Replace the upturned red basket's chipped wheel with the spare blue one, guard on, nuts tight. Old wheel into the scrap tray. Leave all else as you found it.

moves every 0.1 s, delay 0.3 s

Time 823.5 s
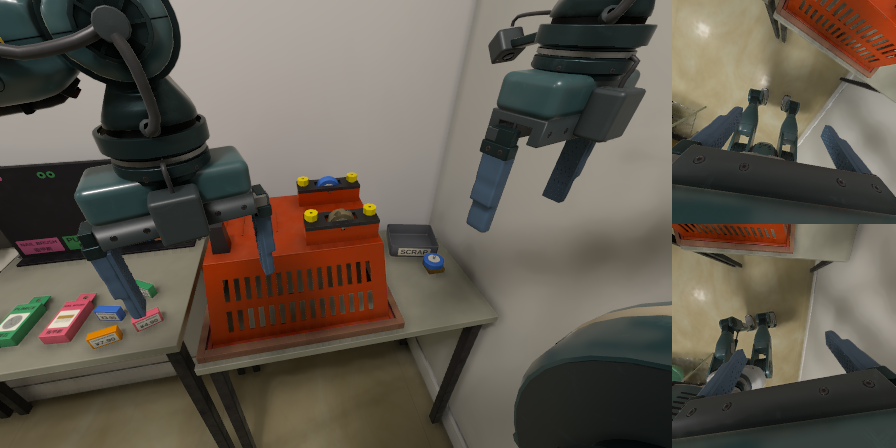C535 R548542315500600500589500545110e612507281 L468558302499600500590501544110e404514265

hold
B503501497
B512503490
B524505480
B537507469
B548509460
B556510453
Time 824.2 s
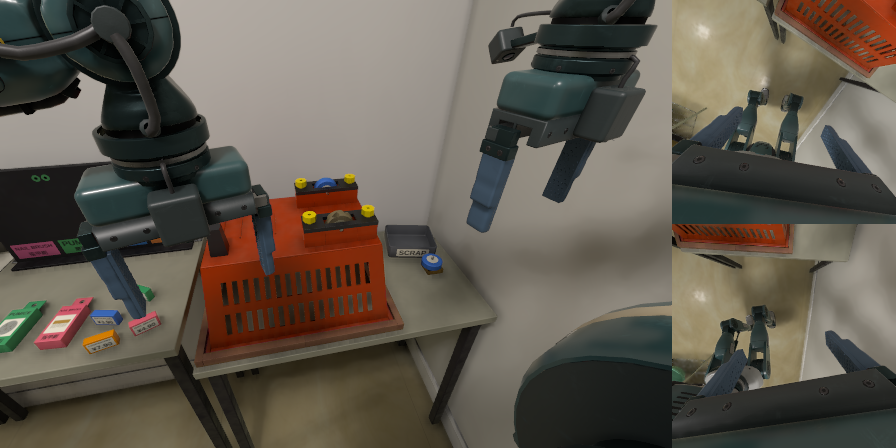C535 R548542315500600501589500545110e612507282 L468558302499600500590501544110e404514264

B562511448
B566511445
B567511443
B565511445
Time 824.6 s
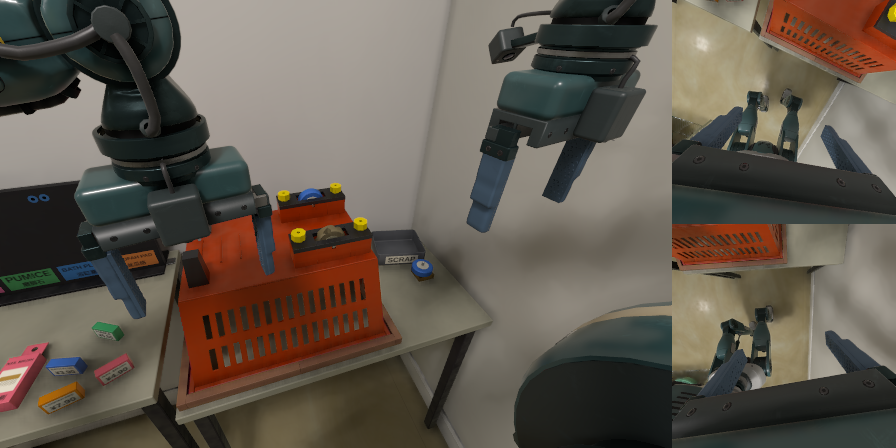C535 R548542315500600501589500545110e613507281 L468558302499600500590501544110e405514261

B561510448
B555510454
B546508461
B535507470
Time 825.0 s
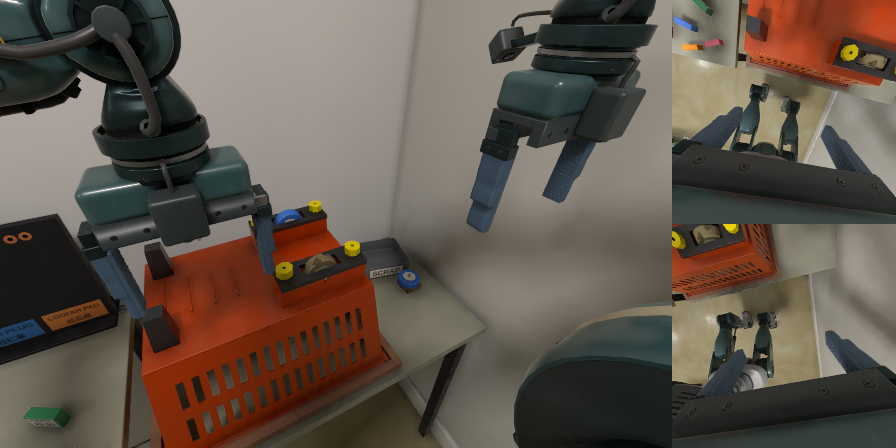C535 R548543315500600500589500545110e613507280 L468558302500600500590501544110e405514260

B523504480
B511502490
hold
hold
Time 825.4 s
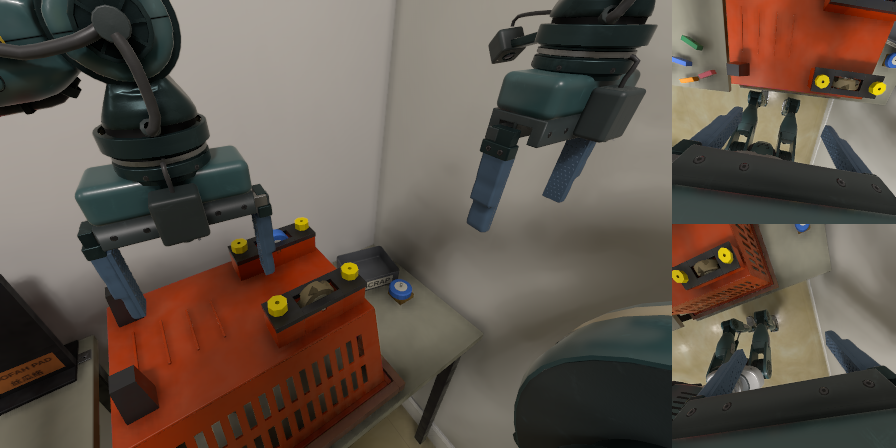C535 R548543315500600500589500545110e612507280 L468558302500600500590501544110e405514263

hold
hold
hold
hold
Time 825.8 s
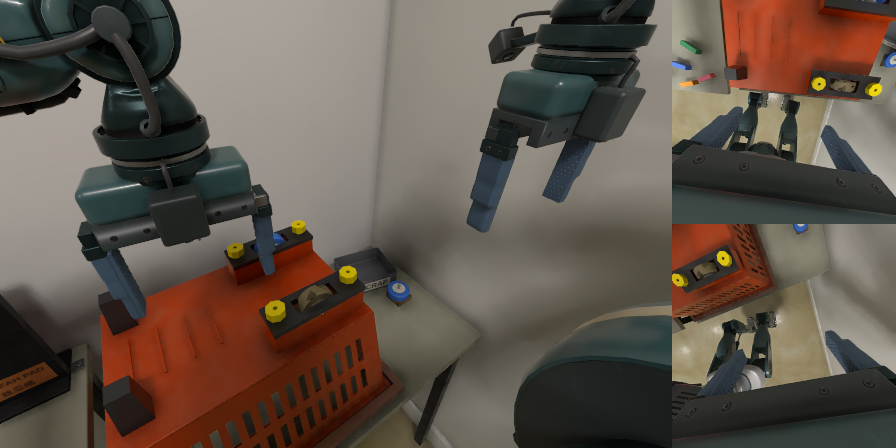C535 R548542315500600501589500545110e612507281 L468558302499600500590501544110e404514265

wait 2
R501500502500501501500
R503501504500504502500
R506503508500507503500
R508504511500510504500
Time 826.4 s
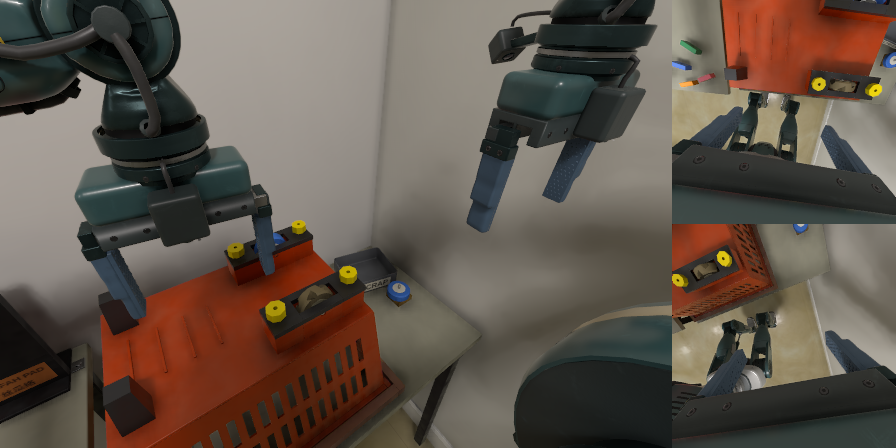C535 R548542315500600500589500545110e612507281 L468558302499600500590501544110e404514265

R510506514499513505500e508517501
R511508517499515506500e509521501
R511512520499517507500
R511515522498518507500e508529507
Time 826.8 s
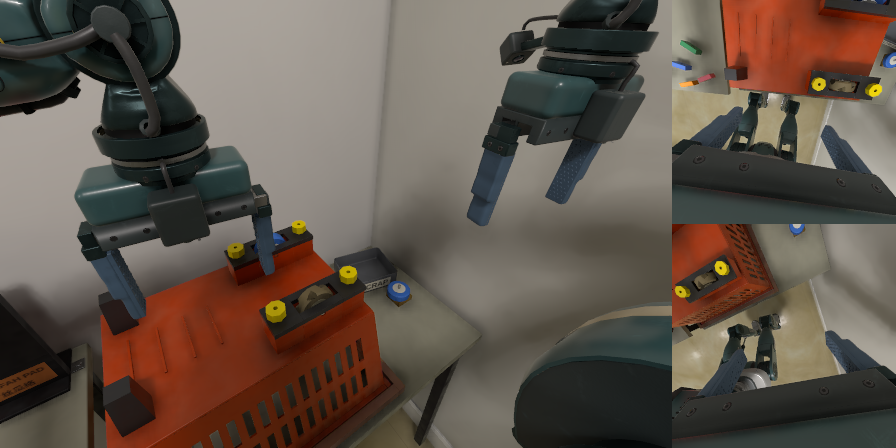C535 R550543318496600501593504537110e614512282 L468558302499600500590501544110e404514265

R510518524496519507500e506530510
R507522525495519506500e503532514
R503525525495518505500e499533518
R498527526495517503500e496533522
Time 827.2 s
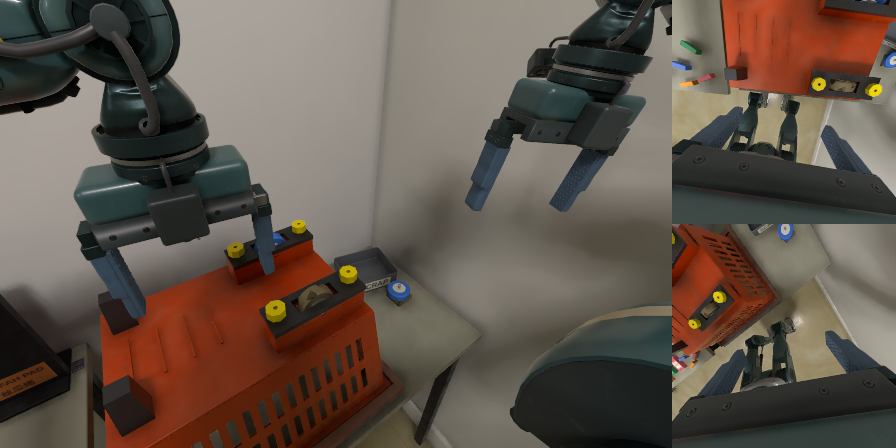C535 R554547324487599501598512517110e617522283 L468558302500600500590501544110e404514265

R494527526494517502500e493528524
R489528525494516500500
R486527524495514498500e485523528
R483525523496513496500e482518529 Le500500500
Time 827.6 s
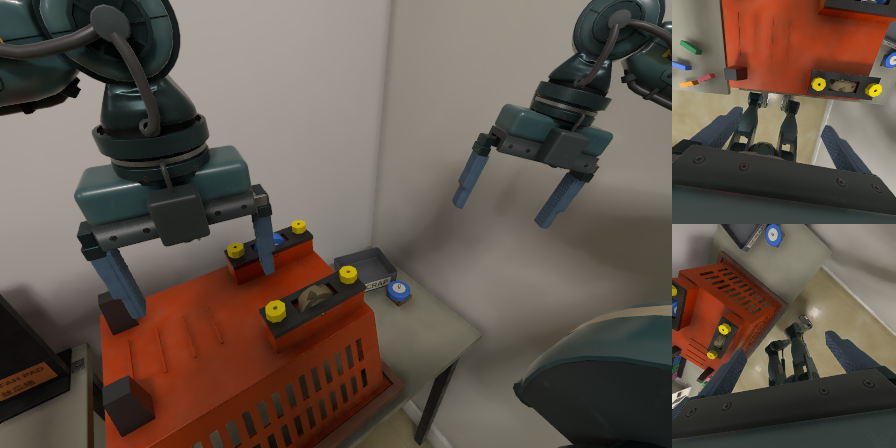C535 R556558336478598498597522487110e618535290 L468558302499600500590501544110e404514265

R481521522497512494500e481512528
R480517522499511493500e479506528
R480516519499509492500e480503525
R483512517501508492500e481499521 Le500501499
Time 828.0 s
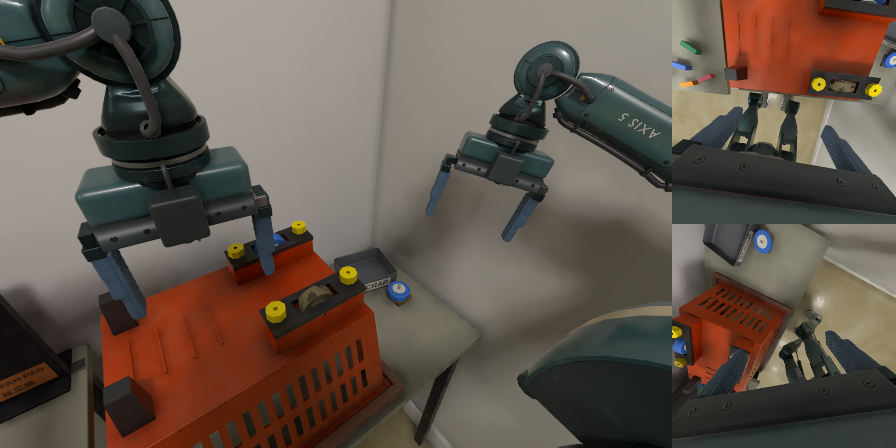C535 R552568345478597495593519467110e612545301 L468558302499600500590501544110e404514265

R485509515502507492500e482497519
R488506513503506493500e485496515
R490504511503505494500e488495512
R493502509502504495500e491496509
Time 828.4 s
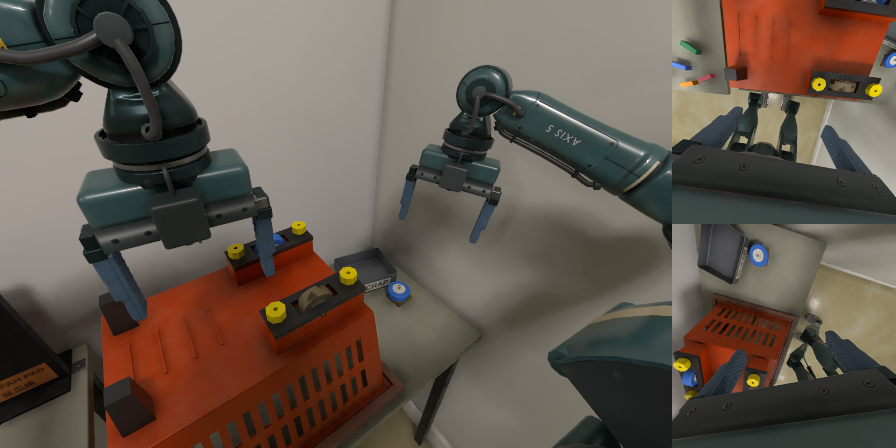C535 R543576355489599495588507452110e603547312 L468558302499600500590501544110e404514265

R495501506502503496500e492497507
R497501503e496499504
Re499500501
hold
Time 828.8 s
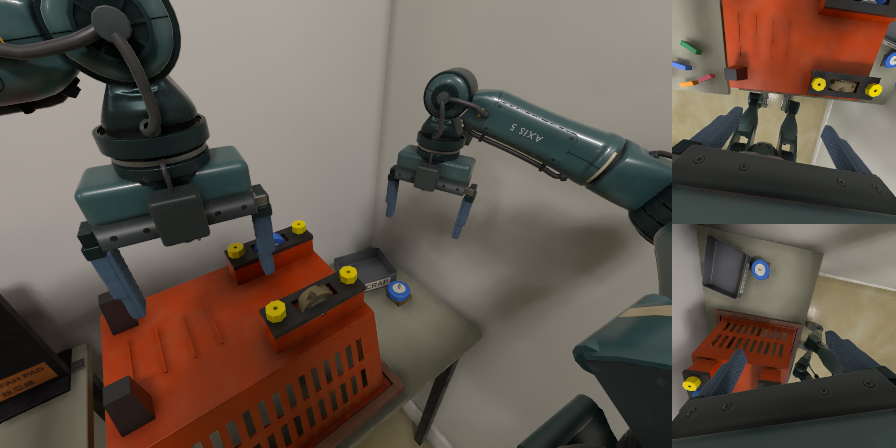C535 R539577360498600499584501446110e598544317 L468558302499600500590501544110e404514265

hold
L501502502500503500460
L503505505500507500500
L505510509500515500500
L507514513500522500500
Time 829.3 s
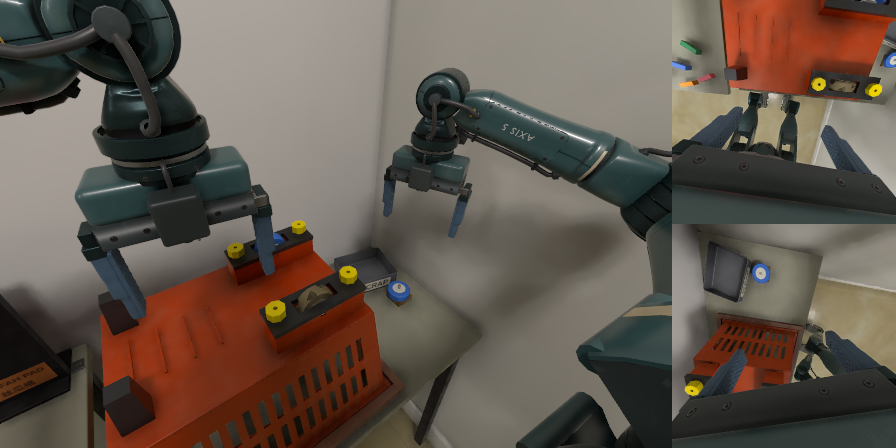C535 R538577360500600500583500445110e596544318 L468558302499600500590501544110e404514265

L510520519500530500500
L513524523500536500500
L514526525500539500500
L513526525501540500500
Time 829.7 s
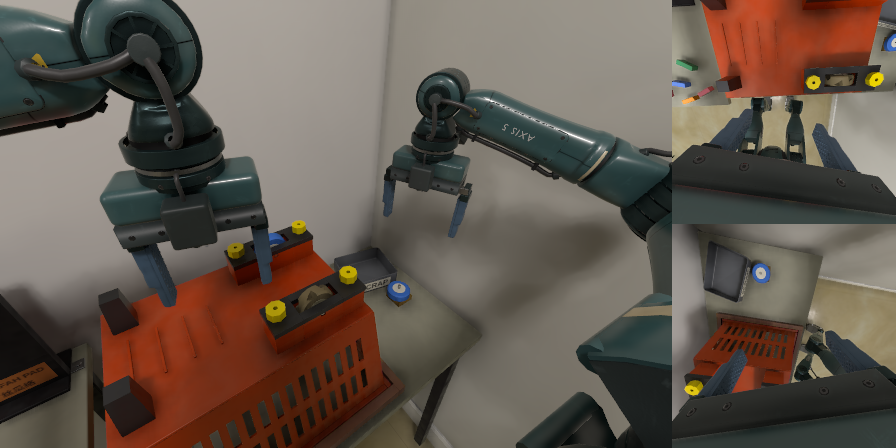C535 R538577360500600500583500445110e597544318 L470561306500600500597501526080e406517268

L511522521501534499500
L509517516501527499500
L506511511501518500500
L504507507500512500500
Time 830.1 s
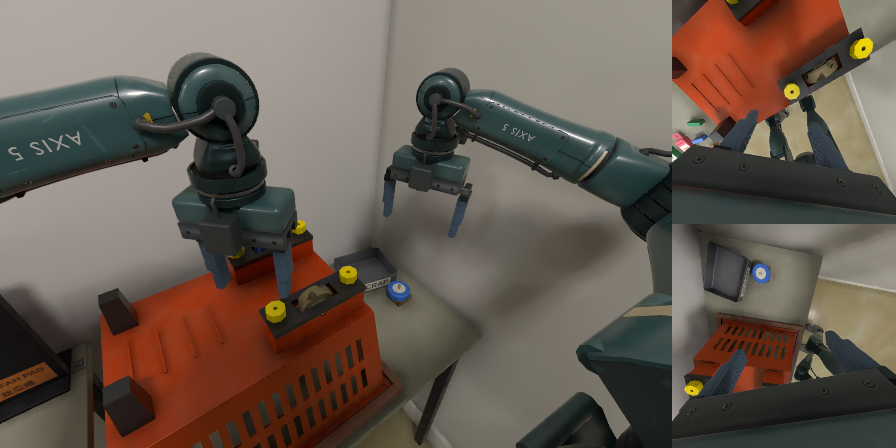C535 R538577360500600500583500445110e597544318 L476572315500600499596500473070e413526275

hold
L500501501
L500500500
hold
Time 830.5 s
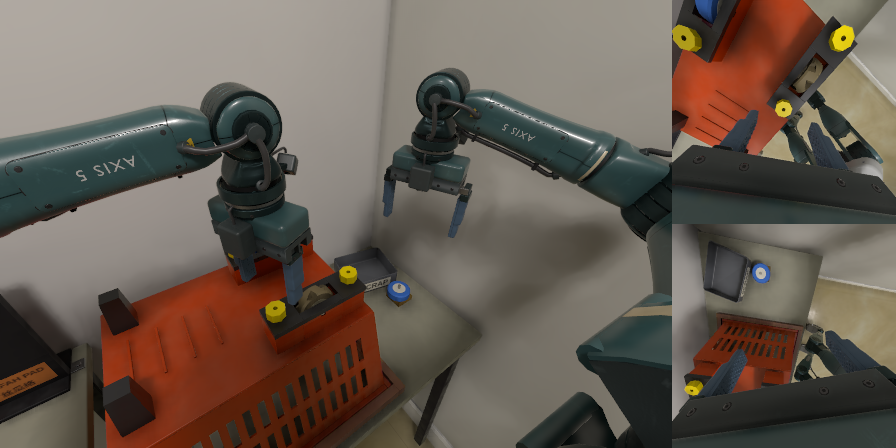C535 R538577360500600500583500445110e597544318 L479577320500600500584500446070e417530277

L500501500500500500472
L500504499
L500509499
L499517499500501500500
L499523499
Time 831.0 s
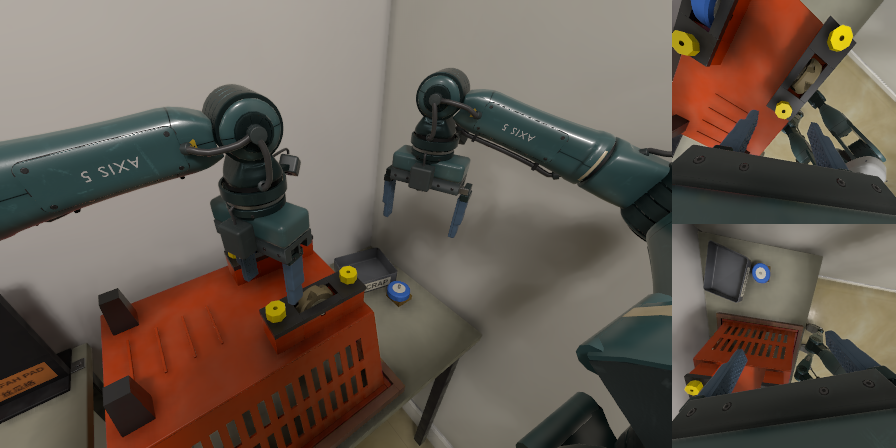C535 R538577360500600500583500445110e597544318 L479577321500600500583500445065e417530278

L500523499501501501500
L500519500
L500514500500500500500
L499511500
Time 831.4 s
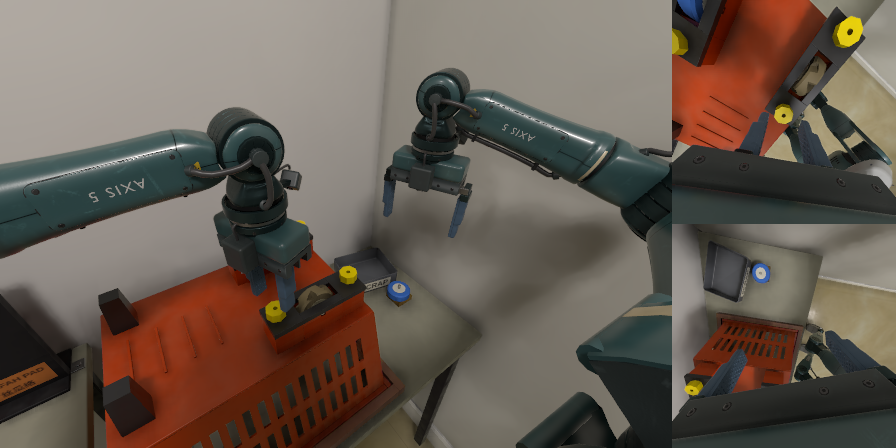C535 R538577360500600500583500445110e597544318 L479584320500600500583500444042e416534278

L500506500
hold
L500500500
L500500500500500500481
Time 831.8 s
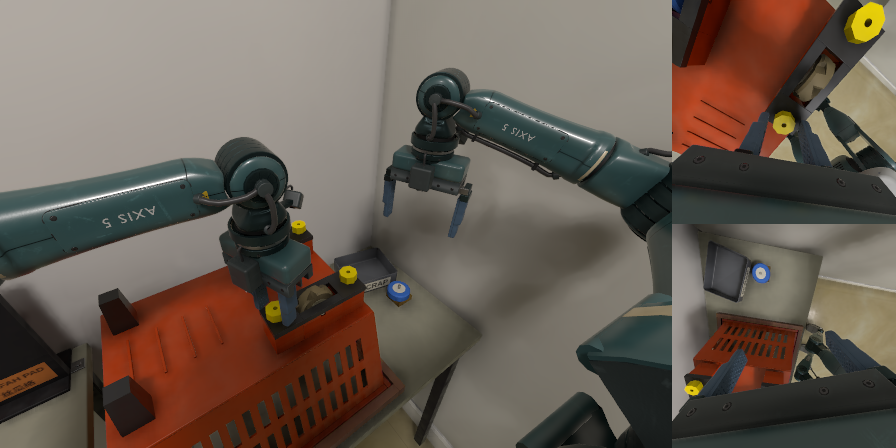C535 R538577360500600500583500445110e597544318 L479590320500600500583500444042e416537278

hold
hold
hold
hold
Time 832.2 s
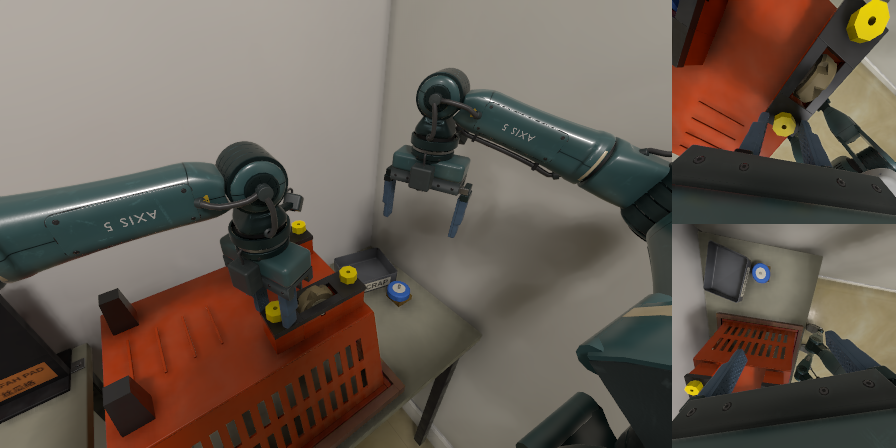C535 R538577360500600500583500445110e597544318 L479591320500600500583500444040e416537278

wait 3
L500500500500478500500
L500500500500456500500
L500500500500444500500e500493499
L500500500500444500500
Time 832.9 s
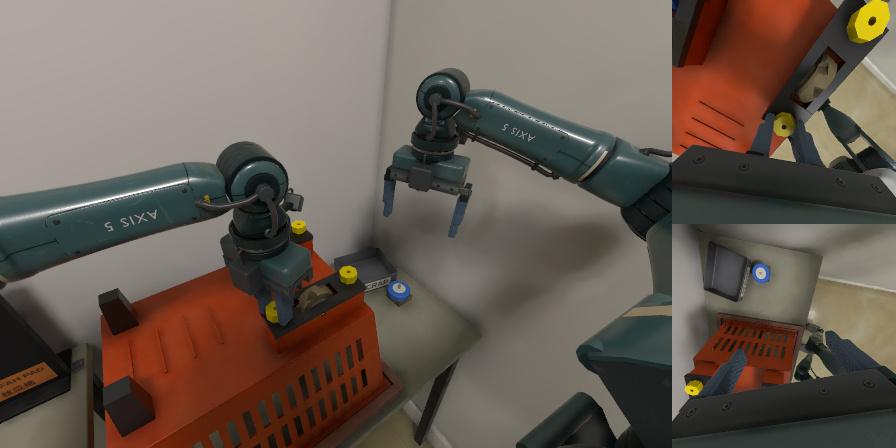C535 R538577360500600500583500445110e597544318 L479591320500600500583500444027e416537278

L500500500500444500500
L500500500500444500500
L499500500500445500500
L499500500500445500500
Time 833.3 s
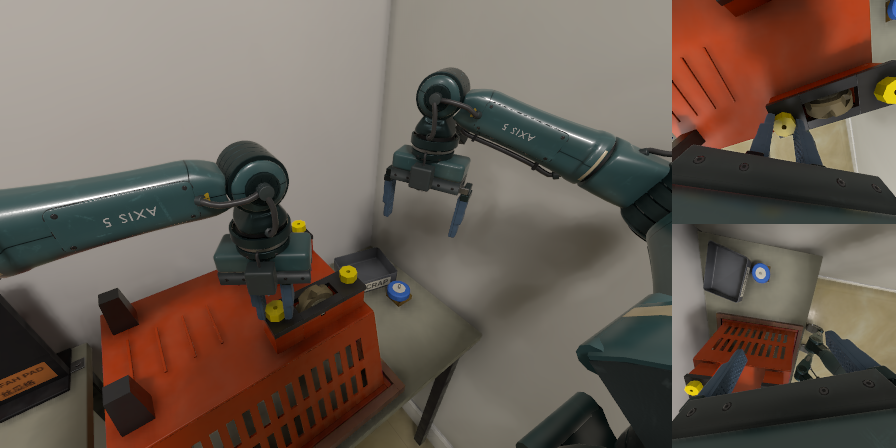C535 R538577360500600500583500445110e597544318 L479591320500600500599500510027e416535278

L499500500500444500500
L499500499500444500500
L499500499500444500500
L499500499500444500500
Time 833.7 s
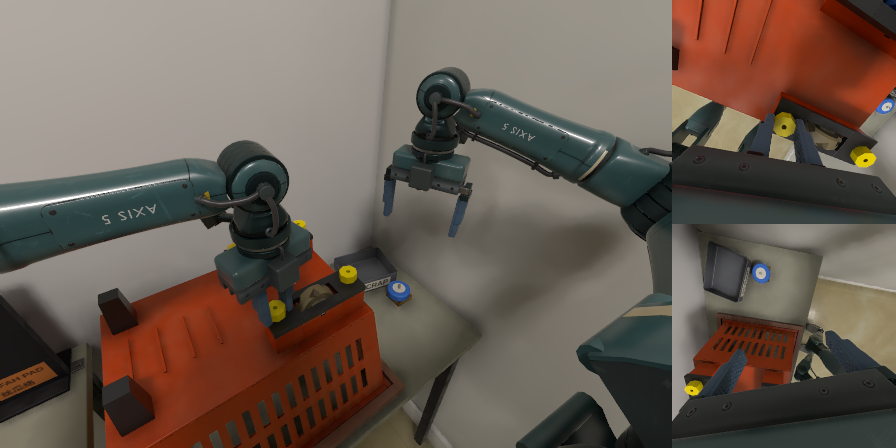C535 R538577360500600500583500445110e596544318 L479591320500600500562500578027e416533278

L499499499500445500500
L499499499500444499500
L499499499500444499500
L499499499499444499500
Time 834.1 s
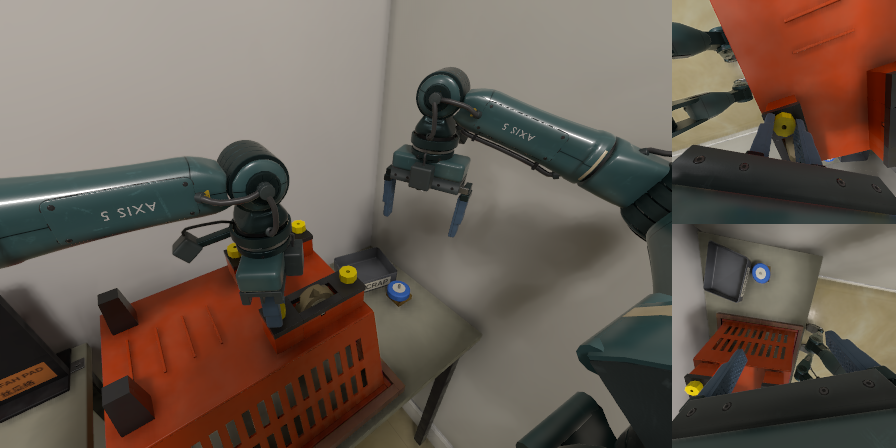C535 R538577360500600500583500445110e596544318 L479591320500600500497500600027e417531277

L500499498499444500500e501489498
L500499498499444500500
L500499498499444499500
L500499498499444499500
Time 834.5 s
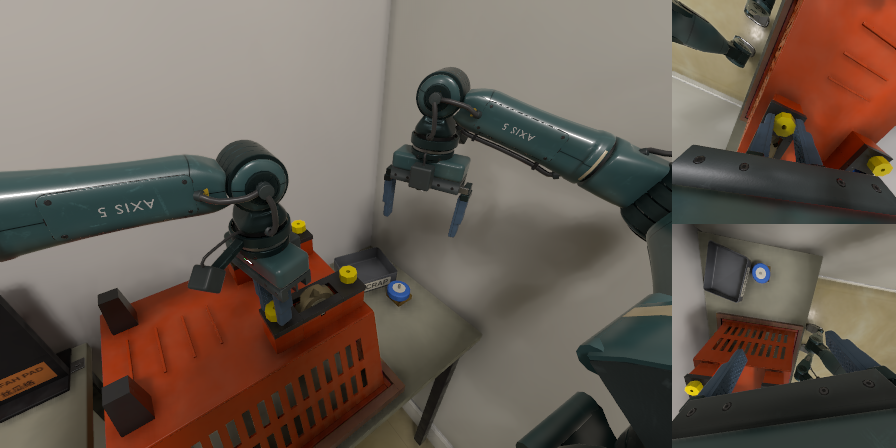C535 R538577360500600500583500445110e596544318 L479591320500600500420500560027e417529277

L500499498499445499500
L501499498500445499500
L501499498500444499500
L501499498500445499500
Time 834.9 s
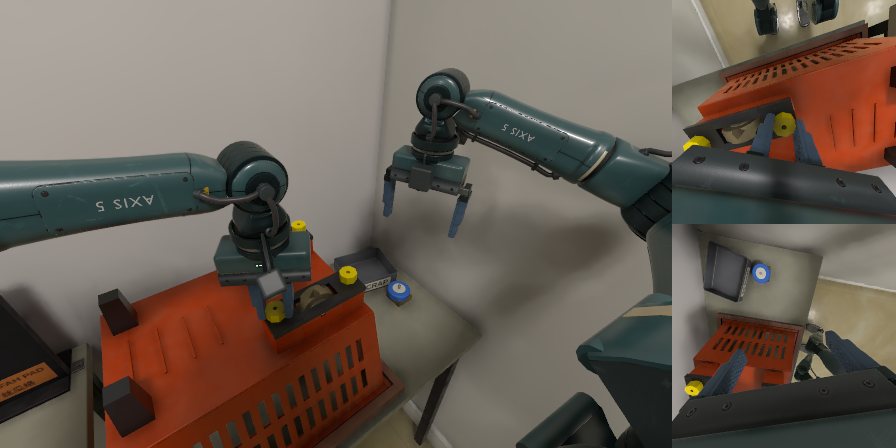C535 R538578360500600500583500445110e596544318 L479591320500600500400500494027e418526277

L501499499500444499500
L501499499500444499500
L501499499500444499500
L501499499500448499510
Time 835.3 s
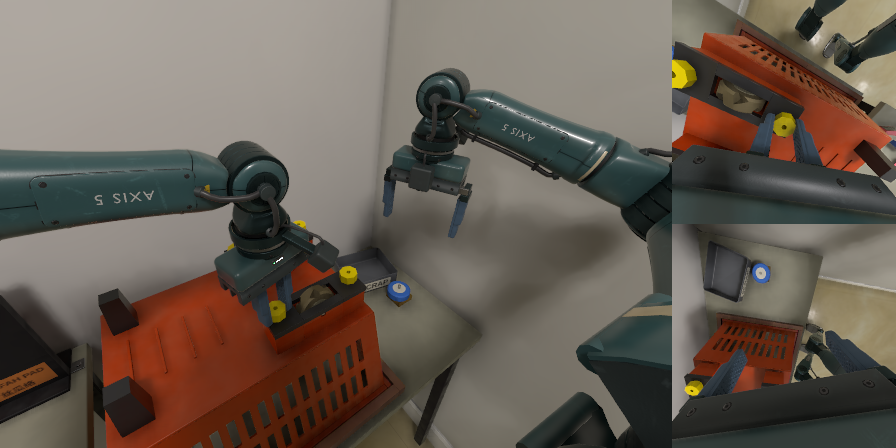C535 R538578360500600500583500445110e597544318 L479591320499600500434500425027e419522276

L502499499500467499500
L501499500501487499500
L500500500
L499500500500500500500
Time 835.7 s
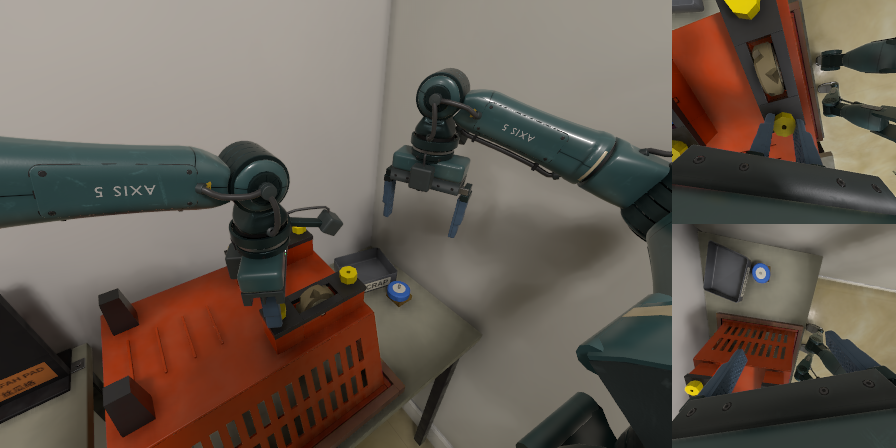C535 R538578360500600500583500445110e597544318 L479591320499600500516500401030e421518275

hold
hold
hold
L500500500500522500500
